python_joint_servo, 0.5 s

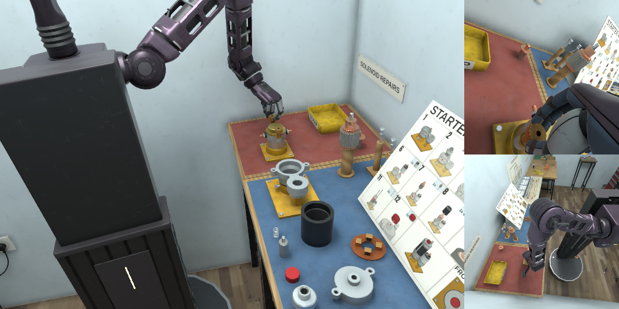R joints -19 130 -49 121 -93 50 -13, 157 -514 114, 0 -1 -100, -80 -60 1, 17, tips 12 24 104, 19 53 105, 5 53 105, -9 36 47, -18 35 43. Torso joints 712. Base. Camera -776 -179 645, 81 -16 -56, -27 -96 -11
arm.servo_j([-0.326, 2.270, -0.858, 2.116, -1.621, 0.870, -0.220])
arm.gripper.move(0.017)
arm.move_thumb(0.012, 0.024, 0.104)
arm.move_index(0.019, 0.053, 0.105)
arm.move_middle(0.005, 0.053, 0.105)
arm.move_ring(-0.009, 0.036, 0.047)
arm.move_little(-0.018, 0.035, 0.043)
torso.move(0.712)
base.move(0.000, 0.000, 0.000)

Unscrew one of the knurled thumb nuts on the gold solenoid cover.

arm.servo_j([-0.172, 2.284, -1.136, 2.345, -2.590, 0.779, -0.172])
arm.gripper.move(0.001)
arm.move_thumb(0.015, 0.052, 0.093)
arm.move_index(0.018, 0.041, 0.101)
arm.move_middle(0.005, 0.041, 0.100)
